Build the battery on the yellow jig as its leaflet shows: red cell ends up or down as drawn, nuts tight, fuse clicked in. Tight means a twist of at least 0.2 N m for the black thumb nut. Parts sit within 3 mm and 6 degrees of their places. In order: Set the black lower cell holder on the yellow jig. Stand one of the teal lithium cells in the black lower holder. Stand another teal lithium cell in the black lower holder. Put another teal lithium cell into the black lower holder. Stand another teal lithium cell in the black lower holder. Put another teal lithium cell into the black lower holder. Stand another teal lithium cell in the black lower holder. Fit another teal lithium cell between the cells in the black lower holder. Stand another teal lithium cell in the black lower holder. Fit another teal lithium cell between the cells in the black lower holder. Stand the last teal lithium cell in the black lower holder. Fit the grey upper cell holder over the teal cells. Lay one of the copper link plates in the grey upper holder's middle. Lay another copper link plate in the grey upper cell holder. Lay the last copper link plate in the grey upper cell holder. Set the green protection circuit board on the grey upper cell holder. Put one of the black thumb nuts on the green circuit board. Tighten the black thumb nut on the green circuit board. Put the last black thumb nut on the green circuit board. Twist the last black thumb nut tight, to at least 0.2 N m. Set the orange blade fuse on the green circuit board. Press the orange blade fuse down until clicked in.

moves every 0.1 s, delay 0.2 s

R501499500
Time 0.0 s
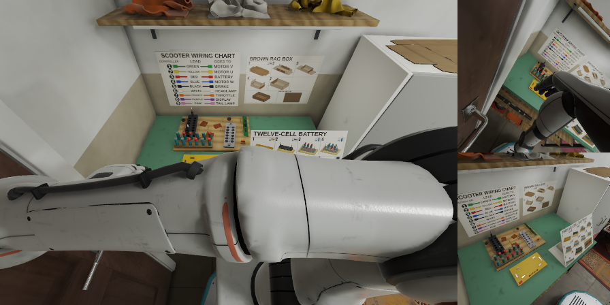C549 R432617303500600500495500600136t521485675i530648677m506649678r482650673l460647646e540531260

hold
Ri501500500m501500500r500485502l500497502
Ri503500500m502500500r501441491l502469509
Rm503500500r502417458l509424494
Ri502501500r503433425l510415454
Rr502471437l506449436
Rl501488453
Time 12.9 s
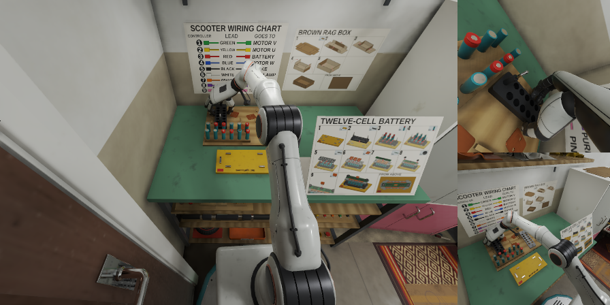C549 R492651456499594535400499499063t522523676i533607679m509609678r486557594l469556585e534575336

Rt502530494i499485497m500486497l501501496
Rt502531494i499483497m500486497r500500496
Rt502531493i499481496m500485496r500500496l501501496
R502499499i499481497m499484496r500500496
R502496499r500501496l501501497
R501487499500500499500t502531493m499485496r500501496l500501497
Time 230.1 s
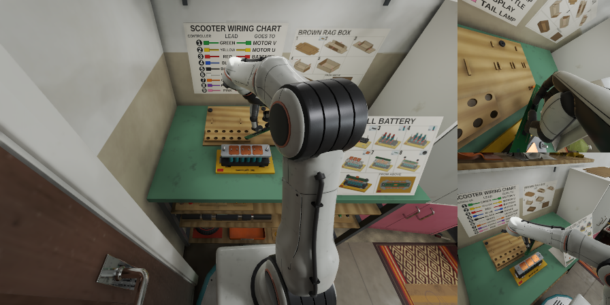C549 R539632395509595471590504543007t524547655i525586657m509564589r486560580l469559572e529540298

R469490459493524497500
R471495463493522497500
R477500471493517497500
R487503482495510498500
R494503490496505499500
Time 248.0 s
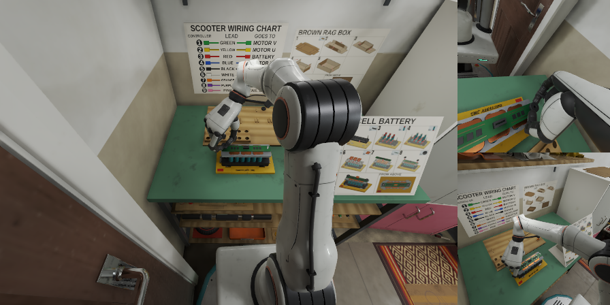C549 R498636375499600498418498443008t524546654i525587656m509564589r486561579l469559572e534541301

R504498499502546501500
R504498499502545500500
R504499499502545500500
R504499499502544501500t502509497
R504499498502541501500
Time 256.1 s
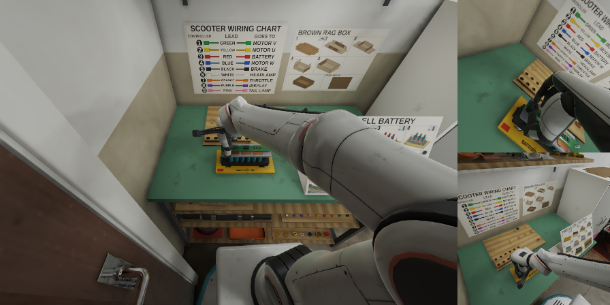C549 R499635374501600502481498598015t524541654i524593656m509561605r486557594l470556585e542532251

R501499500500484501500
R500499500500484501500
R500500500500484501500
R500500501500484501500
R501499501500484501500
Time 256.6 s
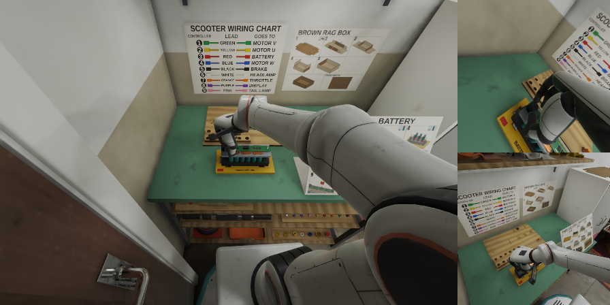C549 R499635374501600502452498588015t524541654i524593656m509561605r486557594l470556585e540531254

R501499500500482501500
R500499500500477501500
R500499501500474501500
R500500501499472501500
R500500500499467501500
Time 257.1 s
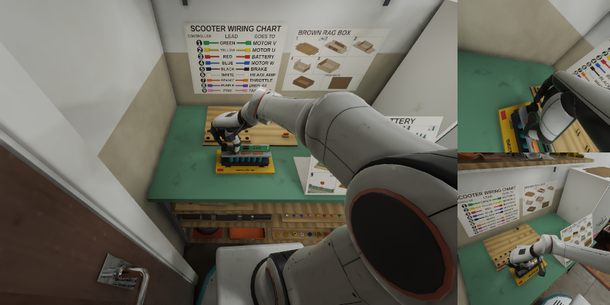C549 R499635375500600503423498564015t524541654i524593656m509561605r486557594l470556585e539531262

R500500500499461501500
R500500500499455501500
R500501501498451500500
R500502500498450499500
R500503500498449499500
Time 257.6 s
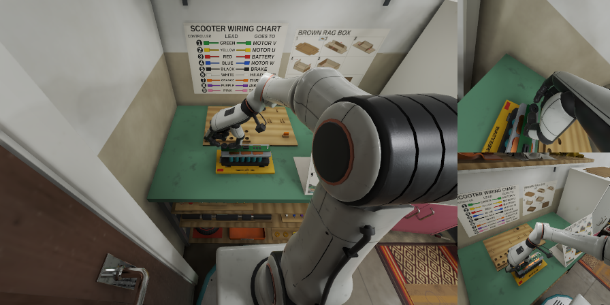C549 R498635375497600503400498497015t524541654i524593656m509561605r486557594l470556585e538535286

R499503500497456499500
R500502500497477499500
hold
R501499498498500499500
R501500499
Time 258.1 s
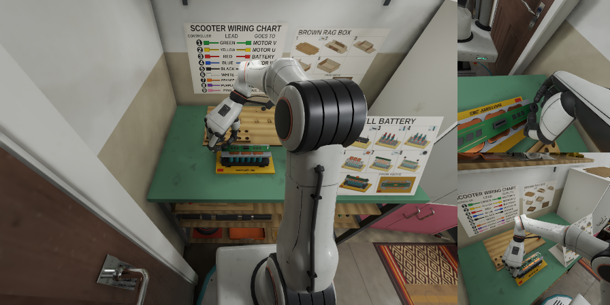C549 R498636375497600500425498434015t524541654i524593656m509561605r486557594l470556585e534542302

hold
Rt500504500i500496500
Ri500495500
Rt500504501i500495500
Ri500495500
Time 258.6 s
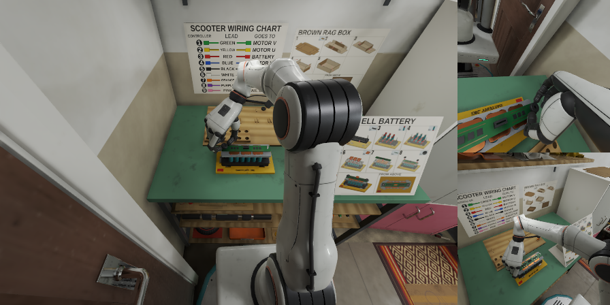C549 R498636375498600499425497434012t524543654i524591657m509561605r486557594l470556585e534543303

Rt500499500i500498499
Rt501503498i501495497m500501497r500501497l501500498
Rt501507496i502492495m500499495r500500496l501501496
Rt501508496i502491496m500500495r500500496
R501499499500508500500t501509496i502490496m500500495r500500496l501501496
R501499499500528499500t501509497m500500495r500500496l501501497
R502498499500545499500m500500496r500500496l500501497
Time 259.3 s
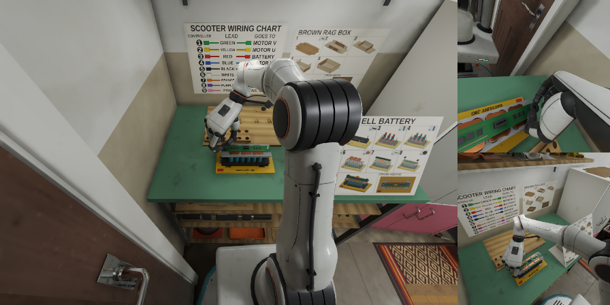C549 R498636375498600499424497435007t525546653i526587656m509561600r486557590l470557581e534542302

R503498499501551500500m500500496r500501496l500500497
R503498499502552501500m500500496r499501496l500501497
R503498499502549500500m500501496r499501496l500501497
R503499498502545500500
R503499498503539500500m500502498r500502498l500501497
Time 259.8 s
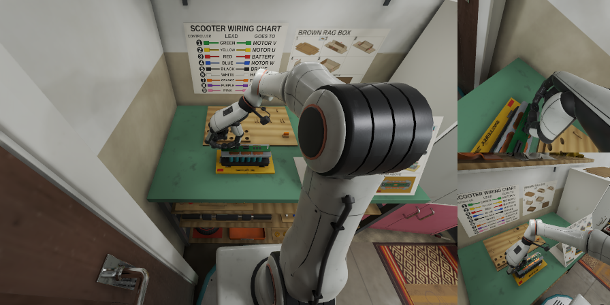C549 R498636375499600498401499513007t524546654i526587656m509562592r486558583l470558575e538533279

R503499498503532500500
R502499498502529500500
R502499498501526499500m500500499r499502498
R502499498501522499500
R502499499502518499500
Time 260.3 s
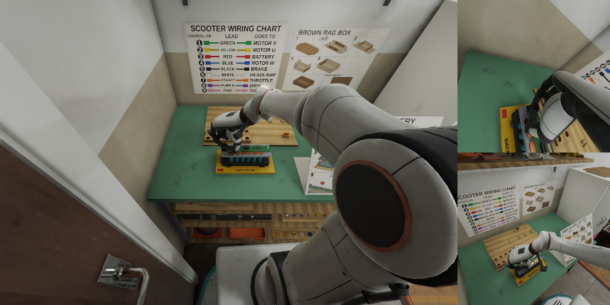C549 R499636375498600500429499571008t524546654i526587656m509564590r486560580l469559572e539531260

R503500499502517499500
R502500499501517500500
R502500498500516500500
R502500498500516499500
R502500499501516499500
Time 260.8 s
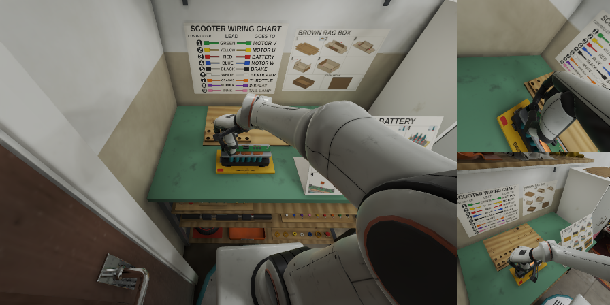C549 R499636375499600501457499590008t525546654i526587656m509564589r485561579l469559572e541531253

R502500499501516499500
R502500499500516499500
R502500499500516499500
R502500499500516499500
R502500499500516500500
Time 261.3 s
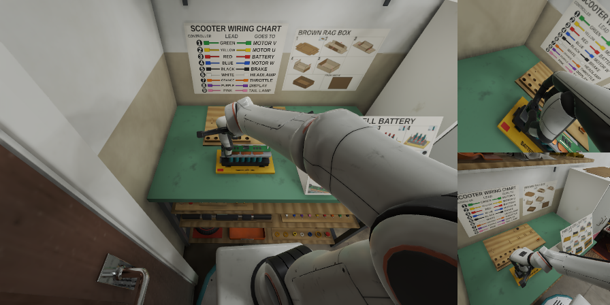C549 R499636374500600501486499599008t525546654i526587656m509564589r485561579l469559572e542531252

R502500499500520500500
R502500499500526499500
R502500500500530499500
R501500500500533499500
R501500499500539499500
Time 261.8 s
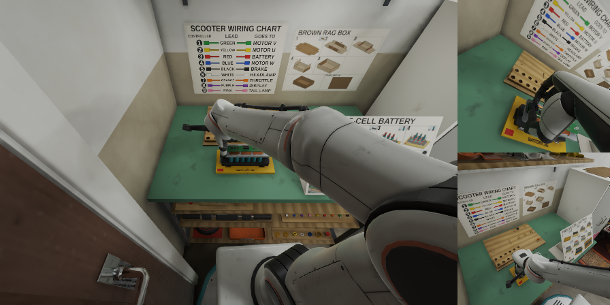C549 R499636374500600502526498597008t525546654i526586656m509564589r485561579l469559572e541531257

R500500499499545499500
R500500499499549500500
R499500500499551500500
R499500500498551500500
R499500500498552500500
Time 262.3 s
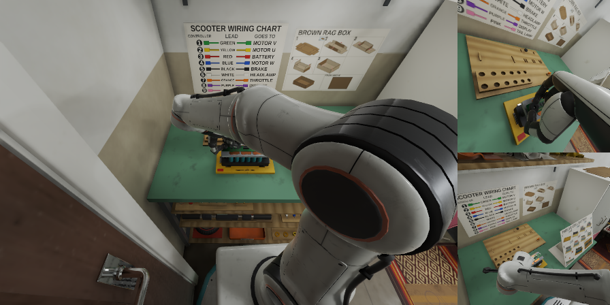C549 R499636374501600503588498547008t525545654i526586656m509564589r485561579l469559572e526534277

R499500500498552500500
R499501500498553500500
R499501500498552501500
R499500501498551502500
R500500501499553502500
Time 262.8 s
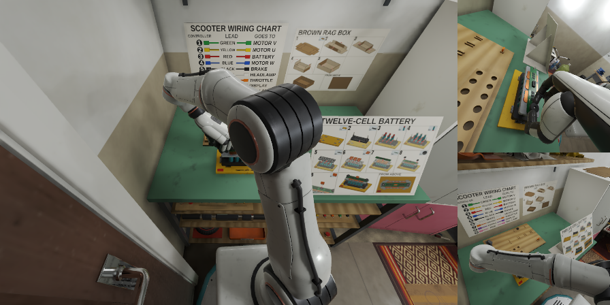C549 R498636374503600501588498453008t524545654i526586656m509564589r485561579l469559572e516545301

R500500501499548502500t503510496i501492497
R500500501499529502500
R500499500499510502500
hold
hold
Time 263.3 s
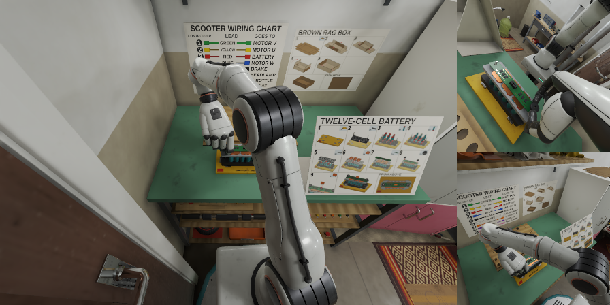C549 R498636374502600498531498405008t525546654i526587656m509564589r485561579l469559572e519550311

Rt501507497i501493497
R501500500t500502499i500497499
Rt500499500i500501500
Rt500499500i500501500
Rt500498500i500501500
Rt500497500i500502500
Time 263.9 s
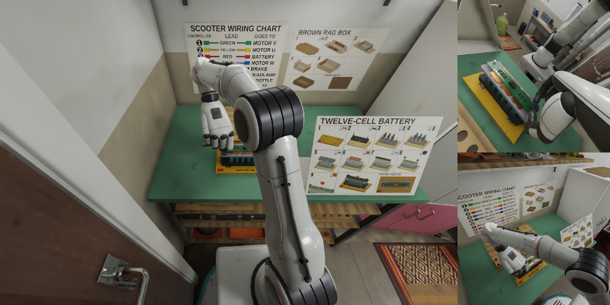C549 R498636374501600498532498405010t525545654i525589657m509564589r485561579l469559572e519550311

Rt500496500i500503500
Rt500498500
Rm500499503r500499502l500499502
Rm500499508r501499502l499499502
R501498499500496500500t500500501i499500500m500498510r501497508l500499506
R501497498500478500500m500499510r501498506l501497509
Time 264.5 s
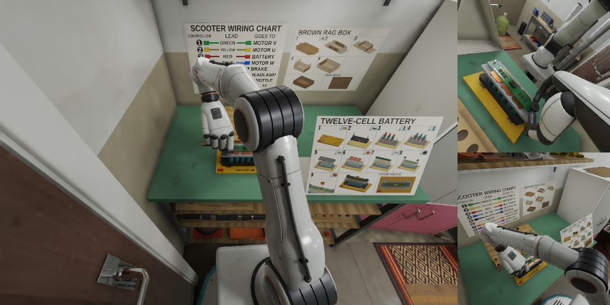C549 R498636374501600498532498405015t525541654i525592657m509563591r485560580l468559573e519550311

R501497498501459500500m499500508r499499504l502498507
R501498497501450500500r500498505l501500504
R502498498500447500500l501500503
R502498499500447499500m500500501r500499504
R502498499501448499500m500500501r500501502
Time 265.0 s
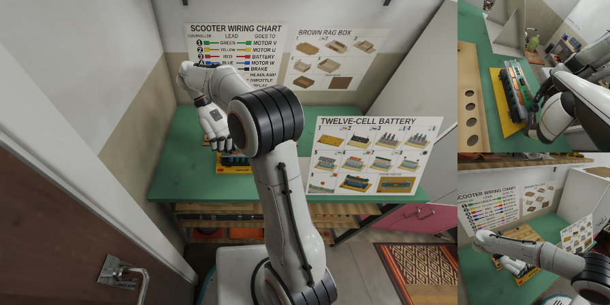C549 R498636374501600499580499440015t525541655i524592657m509562604r486556590l469557582e516544301

R502498498501448499500r500501502
R502498498501447500500
R502498499501448500500
R502498499501449500500
R502498499501451501500
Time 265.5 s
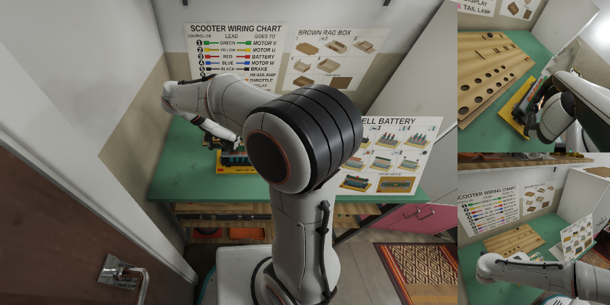C549 R499636374502600499594498535014t525541655i524592657m509561605r486557593l470556584e526534277

R503498499501452501500
R503498499502458501500
R502498499502464502500
R501499499501467502500
R501499500501472501500
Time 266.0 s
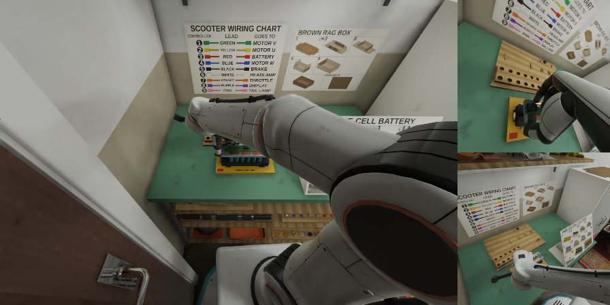C549 R499635374502600501534499594014t525541655i524592657m509561605r486557593l470556584e540531257

R502498500501478501500
R501498500501483502500
R501499500500484502500
R501500500500484501500
R501499501501484501500
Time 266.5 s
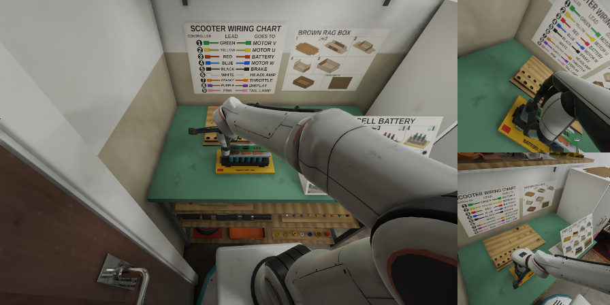C549 R499635374501600502490499600014t525541655i524592657m509561605r486557593l470556584e542531252

R501499500500484501500
R501499500500484501500
R500499501500484501500
R500499500500484501500
R500499500500483501500
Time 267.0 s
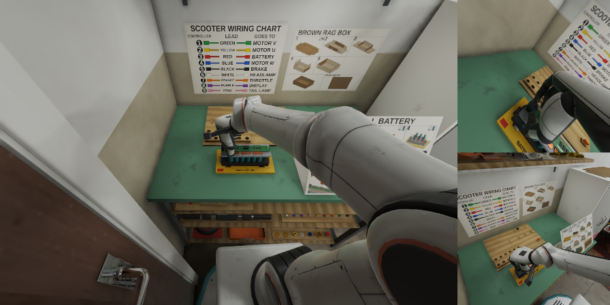C549 R499635375501600502461498592014t525541655i524592657m509561605r486557593l470556584e541531253

R500499500500483502500
R500500501500483502500
R501500501499480501500
R500499501499475501500
R500499500500472501500
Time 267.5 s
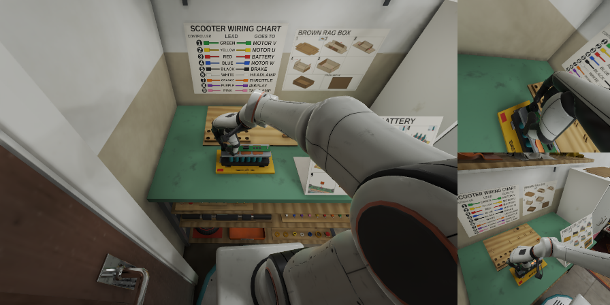C549 R499635375499600502433498574014t525541655i524592657m509561605r486557593l470556584e539531259

R500499500500470501500
R500500500499463501500
R500500501498457500500
R500500501498453500500
R499501500498450500500
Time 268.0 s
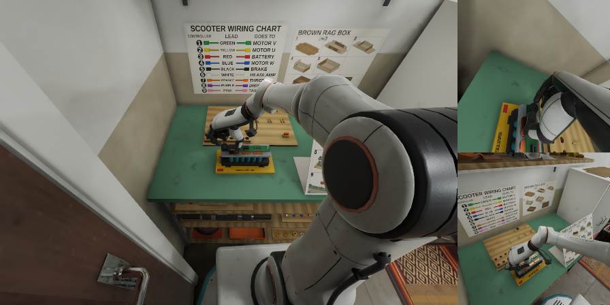C549 R499635375498600502403498522014t525541655i524592657m509561605r486557593l470556584e538533278

R499502500498449500500
R500503500498451499500
R500502499497468499500
R500501499
hold
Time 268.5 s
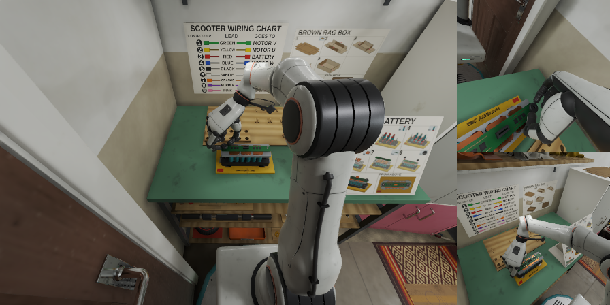C549 R498636375497600501422499437014t525541655i524592657m509561605r486557593l470556584e534542302

hold
Rt500502500i501497500
Rt500505500i501494500
hold
Ri500494499
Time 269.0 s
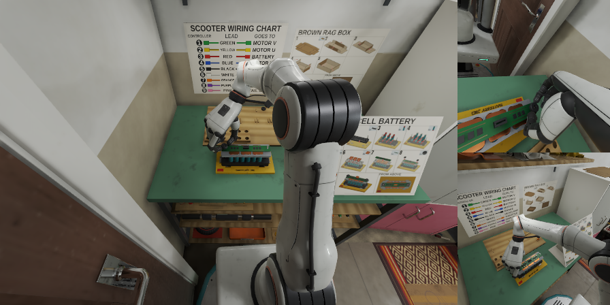C549 R498636375498600499425498434013t525542655i525591657m509561605r486557593l470556584e533543303

Rt500499499i500497498
Rt500503498i501494497m500500497r499501497l500500498
Rt501507496i502491495m500500495r500500496l501500496
Rt501509496i502490495r500500496l501501496
R501499499500502500500t501510497i502489496m500500495r500500496l501501496
R502499499500519500500t501509497m500500496r500500496l501501497
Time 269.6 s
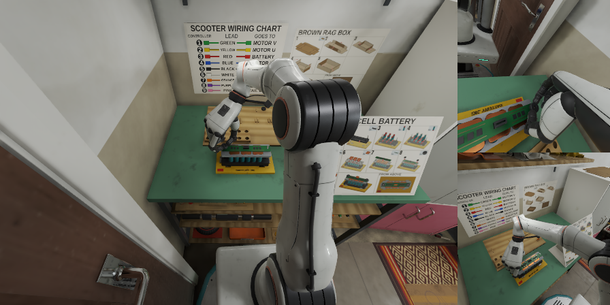C549 R498636375499600499425498434007t525545653i525587656m509561600r486557589l470556581e533543303

R502498499500540500500m500500496r500501496l500501497
R503498499500550500500m500500496r500501496l500501497
R503498498501552500500m500500496r499501496l500501497
R503498498502551500500m501500496r499501496l500501497
R503499498502547501500m500501497l500501497
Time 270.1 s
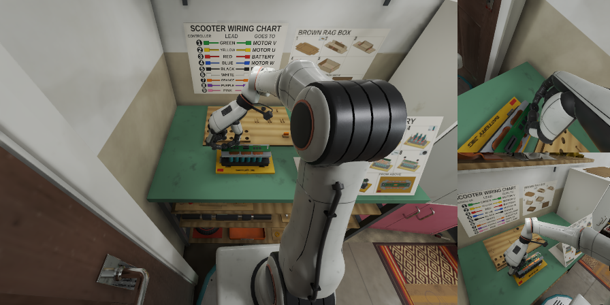C549 R498636375499600498400499497007t524545654i526586657m509562593r486558583l470558575e537535286

R503499498503541501500m500501497r500502498
R502499498503534500500
R502499497502530499500m500502499r500502499
R502499497501528499500
R502499498501524499500
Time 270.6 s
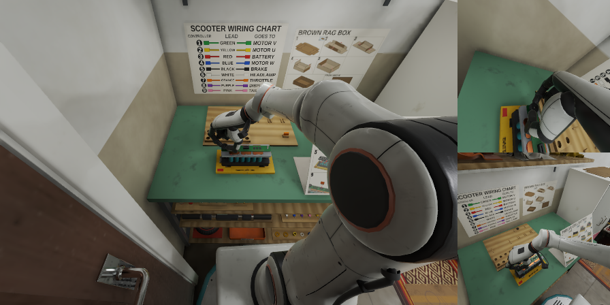C549 R499636375498600500423499564008t524545654i526586657m509563589r486560580l469559572e539531263

R502500498502519499500
R502500498502516499500
R502500498501516499500
R502500498500517500500
R502500498500516500500
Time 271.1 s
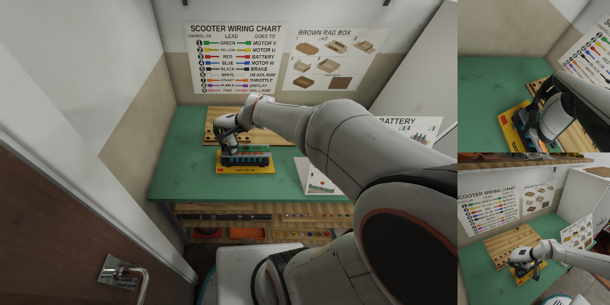C549 R499636375499600501452498588008t525546654i526587657m509564589r486561580l469559572e540531254

R502500498500516499500
R502500498500516499500
R502500498501515499500
R502500498501516499500
R502500498500516499500
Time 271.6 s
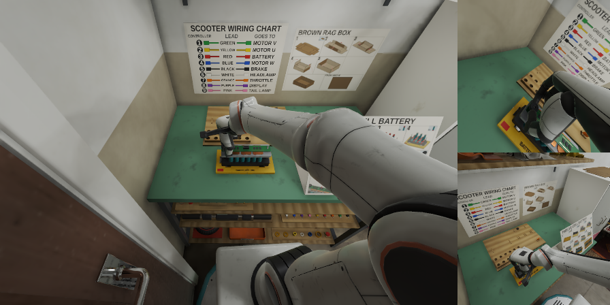C549 R499636374499600502480498598008t525546654i526586657m509564589r486561580l469559572e542531252

R502500499500516499500
R502500499500517499500
R501500498500523499500
R501500499500529499500
R501499499500532499500
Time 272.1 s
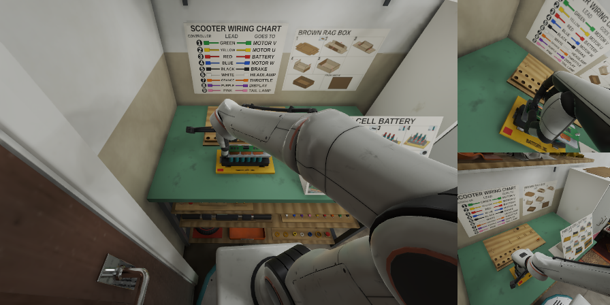C549 R499636374500600502514498599008t525546654i526586657m509564589r486561580l469559572e542531254

R501500499500536499500
R500500499500542499500
R499500499499547499500
R499500500499550500500
R499500500499552500500
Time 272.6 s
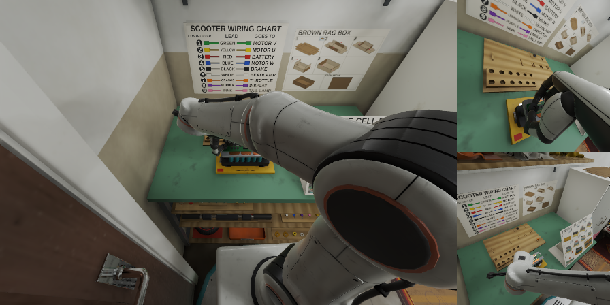C549 R499636374501600503577497563009t525545654i526586657m509564589r486561580l469559572e532532270

R499500500498551500500
R499500500498551500500
R499500500498551500500
R499500501498552501500
R499500501499552501500
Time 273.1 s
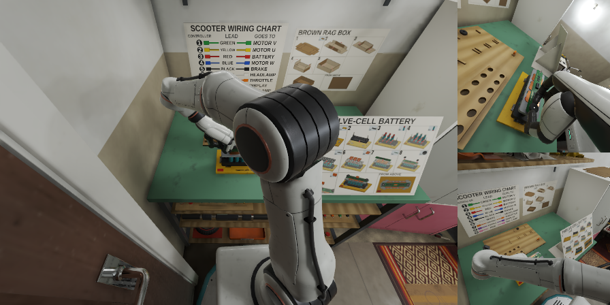C549 R498636373503600501596497471009t525545654i526586657m509564589r486561580l469559572e517541294

R499500501499552501500
R500500502499552502500
R501500502499539502500
R501499501499519502500
hold
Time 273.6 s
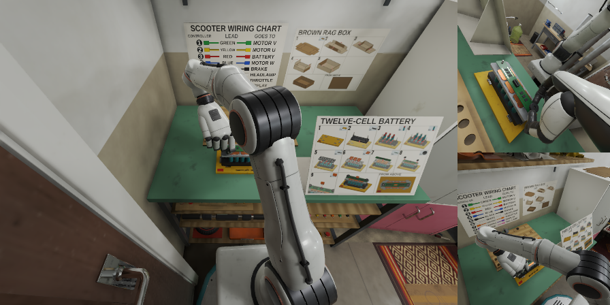C549 R498636374503600498535497406009t524545654i526586657m509564589r486561580l469559572e518550311

hold
Rt502507498i501493497
Rt500502499i500497499
Rt500499500i500501500
hold
Rt500498500i500501500
